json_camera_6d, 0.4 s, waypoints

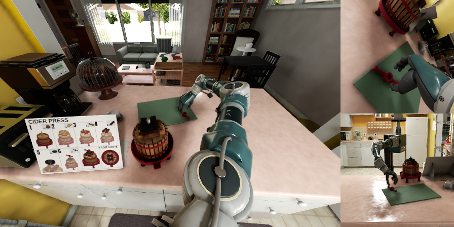R 106 -30 816, -9 63 77, -85 35 -38, 44, tips 15 17 125, 24 76 126, 6 77 126, -10 40 66, -22 39 60. Base. Head -61 41. Camera 591, 0 -75 -67
{"arm": {"position": [0.106, -0.030, 0.816], "rotation": [0.515, 0.693, -0.505, -0.853, 0.353, -0.385], "gripper": 0.044, "thumb": [0.015, 0.017, 0.125], "index": [0.024, 0.076, 0.126], "middle": [0.006, 0.077, 0.126], "ring": [-0.010, 0.040, 0.066], "little": [-0.022, 0.039, 0.060]}, "base": [0.000, 0.000, 0.000], "head": [-1.059, 0.723]}

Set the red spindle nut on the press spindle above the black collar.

{"arm": {"position": [0.106, -0.016, 0.828], "rotation": [0.515, 0.693, -0.505, -0.853, 0.354, -0.385], "gripper": 0.044, "thumb": [0.015, 0.017, 0.125], "index": [0.024, 0.076, 0.126], "middle": [0.006, 0.077, 0.125], "ring": [-0.010, 0.040, 0.066], "little": [-0.021, 0.039, 0.060]}, "base": [0.000, 0.000, 0.000], "head": [-1.058, 0.723]}
